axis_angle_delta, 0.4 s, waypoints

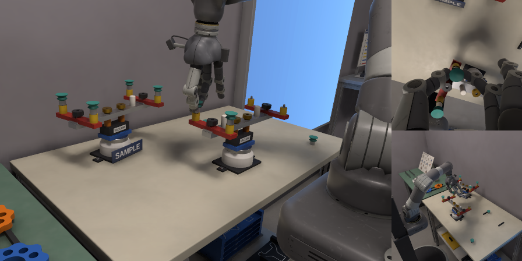R 507 17 201, 11 -3 -99, 35 -93 7, 19, tips 0 -24 175, 30 95 176, 0 19 178, -30 105 172. Base. Camera -74 634 428, 64 -68 -34, -71 -70 6

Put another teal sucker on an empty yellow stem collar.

position: -0.1 0.0 0.0; rotation: 0.21 -0.98 0.03 0.5; gripper: 2.0; thumb: 0.0 -0.2 0.0; index: 0.0 0.1 0.0; middle: 0.0 0.2 0.0; ring: 0.0 0.1 0.0
base: 0.0 0.0 0.0
